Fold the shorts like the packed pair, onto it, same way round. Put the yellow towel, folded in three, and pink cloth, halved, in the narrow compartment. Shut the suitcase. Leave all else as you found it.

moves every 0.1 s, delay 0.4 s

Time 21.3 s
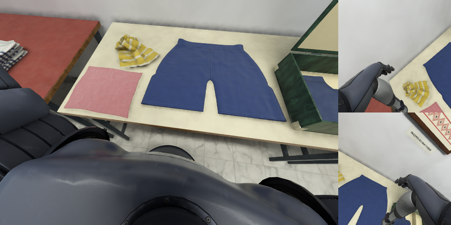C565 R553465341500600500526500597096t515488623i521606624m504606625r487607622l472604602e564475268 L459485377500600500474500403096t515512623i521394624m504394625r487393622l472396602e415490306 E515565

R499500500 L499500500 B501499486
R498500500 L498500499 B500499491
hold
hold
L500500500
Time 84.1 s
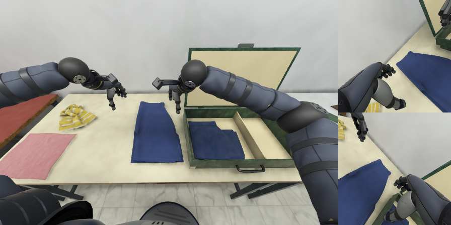C545 R506586351499600500469499595079t515500625i521594625m504594625r488594622l473594607e589557303 L439586356500600500477500403078t515499625i521406626m504406626r487407622l473407608e372542280 E510545

R498518507500485501500t500505500i500497500r500497500l500497501 L503521503501515499500i500500499m500502500r500503500l500502501
R499518507501485501500t500499500i500499500m500498500r500498500 L503520503501515499500
R499518506501485501500t500501500i500498500m500497500r500497500l500498501 L503519502501516499500t500499500i500501500m500504500r500503500l500503500
R499517505501485501500t500503500i500497500m500498500 L503518502501516499500i500501500m500501500
R499517505501485501500t500501500i500498500m500497500r500498500l500498500 L503518502501516499500t500491499i500505500m500502500r500503500l500502500
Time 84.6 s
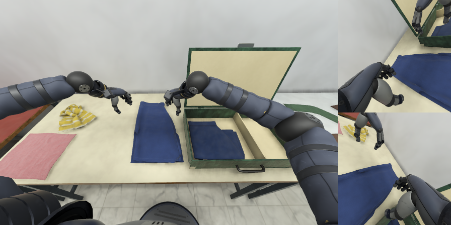C545 R504596355498600501446498584067t515507625i521588625m504590625r488590622l473592608e591565301 L441597358502600501451502413061t515488625i521413626m504412625r487410622l473409609e371546280 E510545

R499517505501485500500t500505500i500497500m500498500 L503518502501516499500t500498500i500504500m500502500l499499499e505500509
R499517505501485500500t500501500m500497500r500498500l500499500 L502518502501516499500t500494500i500504500m500504500r500503500l499500499
R499517504501485501500t500505500i500497500m500499500r500498500l500499500 L502517502501516499500t501485498i500509499m500508499l499499498
R499516504501485501500t500500499m500497500r500497500l500497500 L502517501501516499500t500499500i500501500m500501500r500503500l499498498
R500516503500484501500t500504500i500497500m500499500 L502516501501516499500i501500500m500501500l499499499
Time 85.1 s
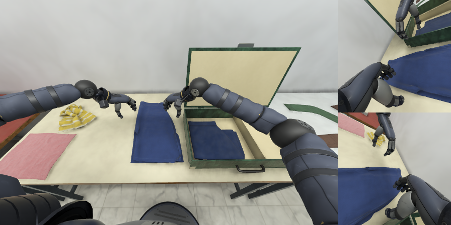C545 R503606358496600501424496565062t515509625i521585625m504587625r488587622l473589609e591571300 L443608359504600502428504431062t515491625i521413625m504414625r487414622l473416611e373548283 E510545

R500516502500484501500t500499500i500499500m500497500r500497500l500498500e491506502 L502516501501516500500t499506501i500499501m500501501r500504500l499501499
R500516502501485500500t500503500i500498500m500499500l500499500 L502516501501516500500t500502500i500502500
R500515502501485500500t500508499i500496500m500498500r500497500l500498500 L502515501501516499500t500499500i500503500m500503500r500503500
R500515501501485501500t500502500i500499500 L502514500501516499500t500494499m500501499r500502500l500502500
R500515501501486501500t500498500m500498500 L501514500501515499500t500498500i500502500m500502500r500502500
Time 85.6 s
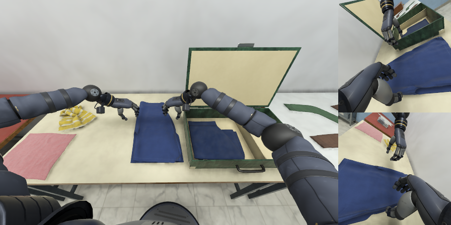C545 R503616360494600501407494537054t515513624i521581625m504583625r488583622l473585609e587577300 L444619360507600502409507458048t515483624i521420625m504419625r487418622l473417610e376551289 E510545

R500516500501490500500i500501500m500498500 L501513500501510499500t500495500i500503500m500502500
R501515500500496500500 L501513500t500501500i500501500l500502500
R501514500500499500500 L501513499500501500500
R501514500500499501500 L502512500500501500500i500501500r500501500e505502506
R502514500 L502512500i500501500
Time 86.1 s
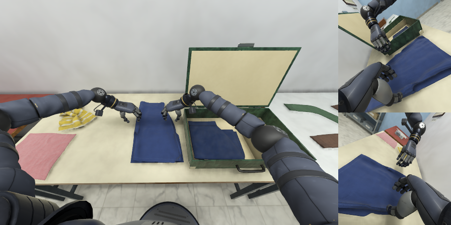C545 R503623361493600501401493512047t515518624i521579625m504581625r488580622l473582609e580580301 L446626361509600501402509484044t515482624i521423625m504422625r488422622l472420609e381556295 E510545

R502513500500499500500 L501511500500501500500r500501500
R502513500500498500500 L501511500500502500500t500495500i500502500m500501500r500501500
R501512500 L501510500t500499500i500501500r500501500l500501500
R502513499500499501500 L501510500500501499500t500496500i500503500m500501500
R503512499500499501500 L501508500500501499500t500501500i500499500
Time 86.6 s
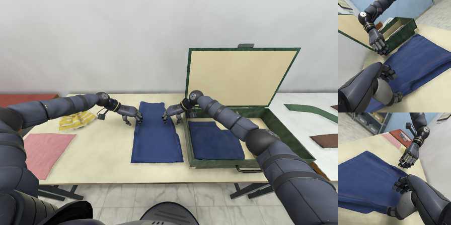C545 R503633361492600500400492505050t515514624i521579625m504579625r488580622l473582609e578584300 L446634361510600501401510492043t515482624i521425625m504424625r488424622l472422609e383559298 E510545

R502507500 L500505499500501500500i500499500
hold
hold
L500500500
hold
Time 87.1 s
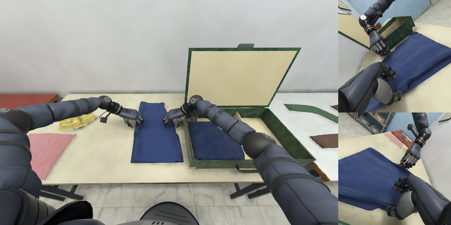C545 R504639361491600500400491503050t515514624i521579625m504579625r488580622l473582609e576588299 L447639361511599500401511494038t515479624i521427625m504425625r488425622l472423609e385562299 E510545

L501500500
R501500501 L501500500
L501500500
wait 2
R501505500 L500505500
R501511500 L500511500
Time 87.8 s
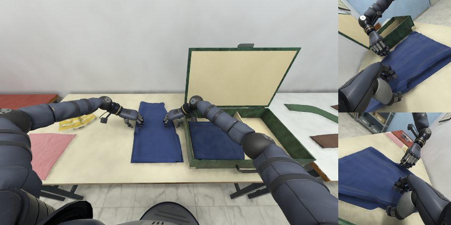C545 R504640362491600500400491502050t515514624i521579625m504579625r488580622l473582609e576588299 L447640361510599500401510495040t515480624i521426625m504425625r488425622l472423609e385562300 E510545

R501513499 L500513500
R501512500 L501511500
R501510500 L501510500
R501508500 L500508500
R500507500 L500506499
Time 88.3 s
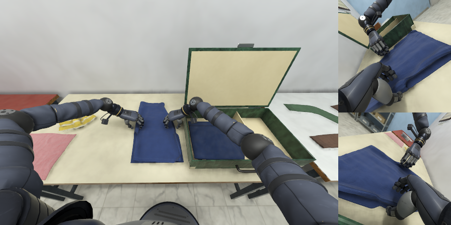C545 R505643362491600500400491502050t515514624i521579625m504579625r488580622l473582609e575589299 L447643361510599500401510495040t515480624i521426625m504425625r488425622l472423609e385563300 E510545

R500506500 L500506499
R500504500 L500505500
R501503500 L500503500
L500502500
hold
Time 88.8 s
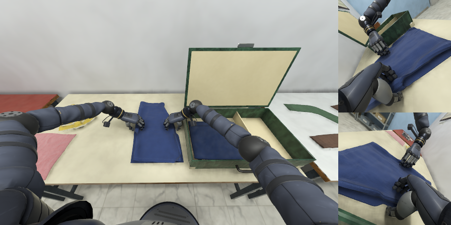C545 R505648362491600500400491502050t515514624i521579625m504579625r488580622l473582609e573591298 L447648361510599500401510495040t515480624i521426625m504425625r488425622l472423609e386566301 E510545

R500502500
hold
Rr500497500l500497500 Li500501500r500503500l501503500
Rt500506500i500497500m500499500r500494500l500494500 Lt500495500i500503500m500501500r500506500l501506500
R499502500t501512499i500494500m500497500 L501502500t500489499i500506499m500503500
R498502500t501520497i500490499m500495499 Lt501481496i500510498m500505499
R497502500500500501500t502520496i500489498m500493499r500497500l499497500 Lt501481495i500510498m500506499r500503500l500503500
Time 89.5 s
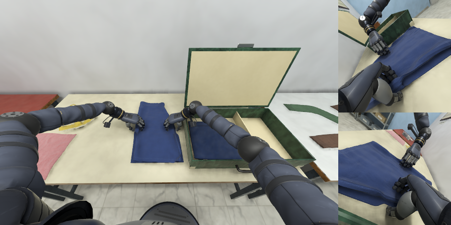C545 R505649362491600500400491502050t515515624i521579625m504579625r488580622l473582609e573591298 L447649361510599501401510494040t515480624i521426625m504425625r488425622l472423609e387567301 E510545

Rt501515496i499490498m500492499r500495500l500495500 L501501500t502482494i500512497m500507498r500504500l500504500
R499500500t501511497i499491498m500492499r500494500l500494500 Lt501488496m500507499r500505500l500505500
R499500500t500505499i500494499r500495500l500494500 L502501499500500499500t501494499i500506499r500504500l500504500
R498500500500499501500t500501501i500496500m500496500r500495500l500495500 Lt500499501m500504500r500504500l500504500
Rt499498502i500499501r500496500l500496500 Lr500503500
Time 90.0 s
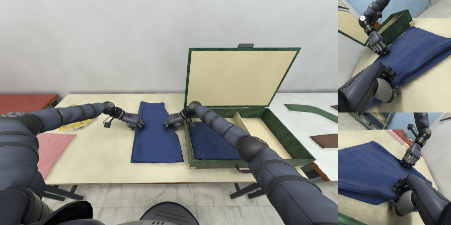C545 R504649362491600500400491502026t516532622i521571625m504575624r488574622l473576609e572592298 L447649361510599501401510495018t516465621i521434624m504429624r488431622l473429609e387567301 E510545

R498501500500500501500t500500501i500498500m500497500r500496500l500496500 Li499503500m500503500r500503500l500503500
R498501500i500498500m500497500r500497500l500496500 L501502500t500499500r500503500
R498501500t500502500i500497500m500496500r500497500 Lt501497499i500504499m500504499l500502500
R497501501t500504499i500497500l500498500 L501502500t501494498i500505499m500504499r500503500l500502500
Rt500506498i500496499m500496499r500498500l500498500 Lt501491497i500506498m500504499
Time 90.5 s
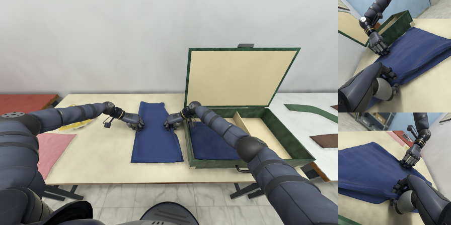C545 R503649362489599500401489501011t516539621i520562624m504567624r488565622l473567609e572592298 L448649361511599501401511495005t516458620i521441623m504435624r488438622l473436609e387567301 E510545

R498501500500500501500t501511496i500493498m500495499r500498500l500498500 L501502500t502488496i500508498m500505499e502498503
R498502500t501511496i500492498r500498500l500498500 Lt502487495i500509497l500501500
Rt501512495i500492497m500496499r500498500l500498500 L501503499500500500500t502487495m500505499r500502500l500502500
R499502501t501513495i500491497m500496499r500498500l500498500 L501503499t502486494i499510496
R498502501i500490497r500498500 L501503500i499511496m501505498r500502500l500502500
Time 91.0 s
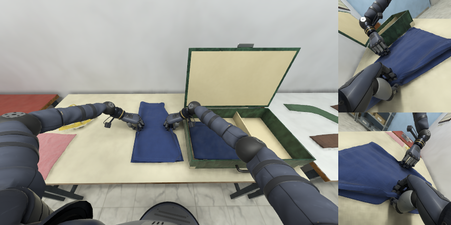C545 R502649362489599500401489502004t517542621i521559624m504562624r488561622l473563609e571592298 L448649361511599501401511495003t516458621i521442624m504438624r488441622l473439609e387567301 E510545

R498502500500500501500m500496499r500498500l500499500 Lt501486494
R498502500t501514495m500495499r500498500l500498500 L501503501
Rt501514494i499489496r500498500e501498501
R499502501t501515494i499488496m500495498r500498500l500498500 L501503501500500500500m500505499r500501499
R499502501i499487496m500494498r500498500l500498500 Ll500501500
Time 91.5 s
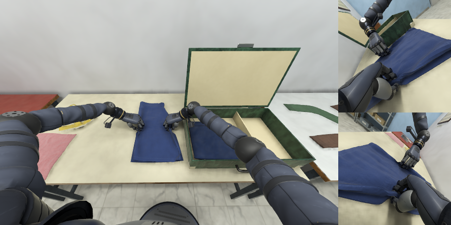C545 R501649362488599500401488502001t517543621i521559624m504560624r488558622l473560609e570592298 L449649361512599501401512495001t517457621i521441624m504440624r487443622l472441609e387566302 E510545

R499503501500500501500
Rt501516493r500498499 Lt501485494r500501500
Ri499487495l500499500 Li499512496
Rm501494498
Rr500499500 Li499513496m500505498r500502500l500501500
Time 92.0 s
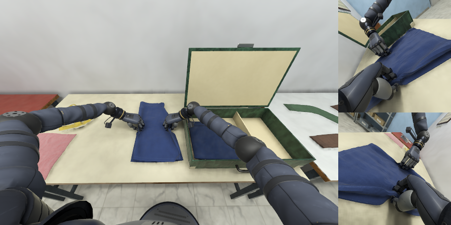C545 R500649362486599500401486501000t517543622i521559625m504558624r488556622l473557609e571592299 L449649361512599501401512495001t517457621i521441624m504441624r487444621l472442609e387567302 E510545

Rt501517493i499486495 Lt501484493
Rr500499500l500499500
Lm500506498l500501500
Rt501518492i499485495m500494497r500498500 L500503501i499513495
R500503501m500493497l500499500
R500502501 L500502501
R500498501500500499500 L500498501
R501493501500500498500 L500493501r500501500
R500489500i499485494r500499500l500499500 L500489500500500501500
R500487499500500499500 L500487499t502483493r500501500
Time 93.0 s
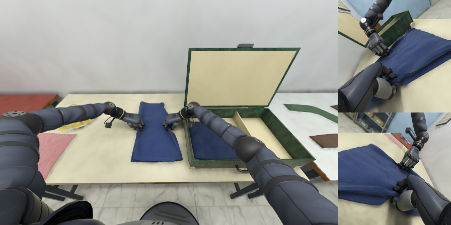C545 R500649362485599500401485501000t517543622i522559626m504557625r488553622l473555609e570592299 L449649361512599501401512495000t516457622i521442625m504442624r487445622l472444609e387567302 E510545

R500487499500500498500 L500487499500500501500
R500487500i498485494 L500487500
R500488501 L500488500499500501500i499514495r500502500l500501500
R500488500500500499500 L501487501m501506498
R500487500 L501487500500500501500e498490499
